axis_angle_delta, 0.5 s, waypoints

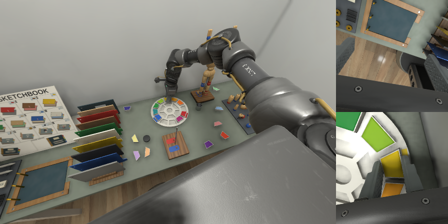R 638 -267 30, 4 18 -98, 96 -26 -1, 29. L 456 440 310, 0 0 -100, 0 -100 0, 110. Base. Head -25 53. Camera 118 -31 640, 54 -25 -80, -42 -91 0

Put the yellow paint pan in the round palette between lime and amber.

right position: 0.0 0.0 0.0; rotation: 0.38 -0.88 0.29 0.1; gripper: 4.4
left position: 0.0 0.0 0.0
base: 0.0 0.0 0.0
